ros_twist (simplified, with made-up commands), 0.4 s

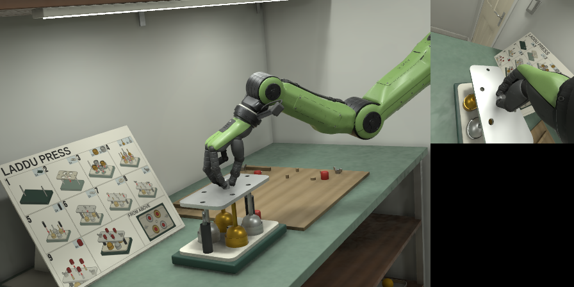R 732 -289 161, 4 0 -100, 95 -32 4, 6, tips 15 35 124, 23 54 125, 5 58 125, -11 43 56. Base. Camera 1438 792 521, -53 -83 -21, -83 55 -10

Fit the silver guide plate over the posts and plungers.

twist: {linear: {x: 0.000, y: 0.004, z: -0.022}, angular: {x: 0.01, y: -0.01, z: 0.00}}
gripper: {position: 0.000}
thumb: {thumb_x: 0.000, thumb_y: 0.000, thumb_z: 0.000}
index: {index_x: 0.000, index_y: 0.000, index_z: 0.000}
middle: {middle_x: 0.000, middle_y: 0.000, middle_z: 0.000}
ring: {ring_x: 0.000, ring_y: 0.000, ring_z: 0.000}
cmd_vel: {linear: {x: 0.000, y: 0.000}, angular: {z: 0.000}}
